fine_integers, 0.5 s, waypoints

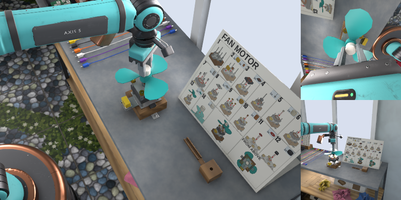R 675 120 192, 0 0 -100, -66 -75 0, 30. Camera 542 -517 926, 13 57 -81, 97 -23 0
67544,11955,19155,-29364,11140,-23,3046

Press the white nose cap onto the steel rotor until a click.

67509,11946,18882,-29359,11137,-30,4546
